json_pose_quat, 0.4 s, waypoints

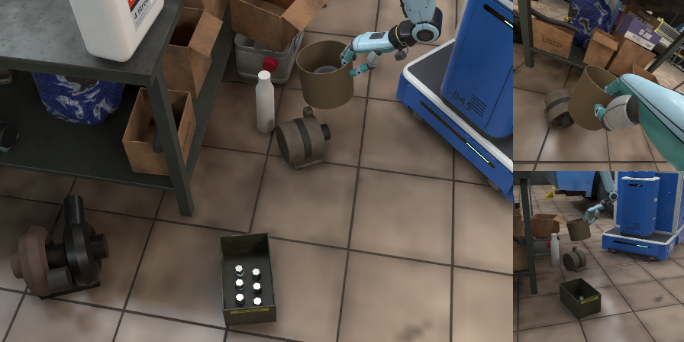R 570 -243 304, 21 -3 -98, 46 -88 13, 0, tips 23 70 136, 25 82 150, 5 84 151, -15 91 146, -34 89 130. Camera 1464 654 1604, -29 -49 -82, -83 56 -4
{"arm": {"position": [0.570, -0.243, 0.304], "rotation": [0.040, 0.964, 0.244, 0.098], "gripper": 0.000, "thumb": [0.023, 0.070, 0.136], "index": [0.025, 0.082, 0.150], "middle": [0.005, 0.084, 0.151], "ring": [-0.015, 0.091, 0.146], "little": [-0.034, 0.089, 0.130]}}

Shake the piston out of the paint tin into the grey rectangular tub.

{"arm": {"position": [0.668, -0.179, 0.313], "rotation": [-0.002, 0.947, 0.273, 0.170], "thumb": [0.028, 0.092, 0.118], "index": [0.024, 0.072, 0.149], "middle": [0.005, 0.075, 0.149], "ring": [-0.015, 0.082, 0.144], "little": [-0.032, 0.100, 0.129]}}
